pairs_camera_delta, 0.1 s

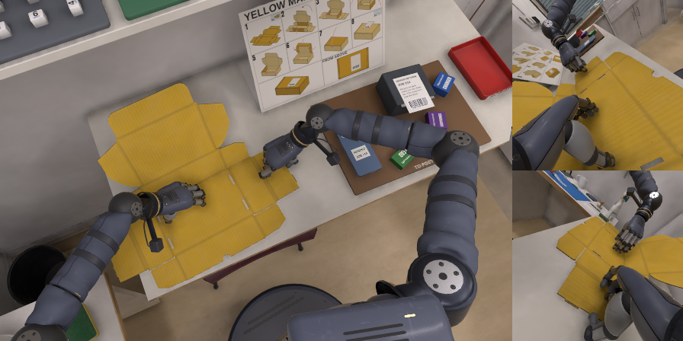R 60 3 1159, -7 39 92, -88 42 -24, 32, tips 16 14 107, 16 78 107, 6 44 74, -10 40 66, -21 39 60. L -189 109 1100, 0 33 94, -86 48 -17, 82, tips 15 2 124, 21 -96 125, 4 -94 125, -12 -97 122, -28 -96 107. Base. Camera 1945, 0 -35 -94

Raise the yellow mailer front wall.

R: position x=-6 y=+1 z=+1 rotation rx=+0.0 ry=+0.4 rz=-0.2 grip=-2 thumb thumb_x=-1 thumb_y=+2 thumb_z=-1 index index_x=+0 index_y=-1 index_z=+0 middle middle_x=+0 middle_y=+0 middle_z=+0 ring ring_x=+0 ring_y=+0 ring_z=+0 little little_x=+0 little_y=+0 little_z=+0 | L: position x=-2 y=+7 z=+17 rotation rx=-1.8 ry=-1.0 rz=+0.1 grip=+7 thumb thumb_x=+0 thumb_y=+0 thumb_z=+0 index index_x=+0 index_y=+0 index_z=+0 middle middle_x=-3 middle_y=-15 middle_z=+1 ring ring_x=+0 ring_y=+0 ring_z=+0 little little_x=+0 little_y=-1 little_z=-1 | base forward=+0 left=+0 turn_left=+0.0
